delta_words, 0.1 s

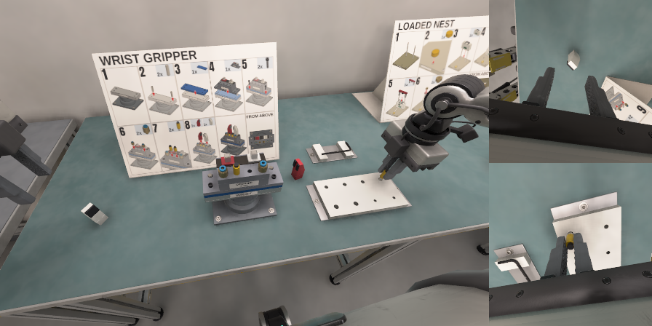R 356 397 308, 0 100 0, 16 0 -99, 11. L -351 274 189, 0 100 0, -14 0 99, 46. Base. Head -13 50. Camera 1307, 0 76 65, 100 0 0

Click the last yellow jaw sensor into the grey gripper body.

R left 23 up 33 near 4 close 11 L right 0 B500500500
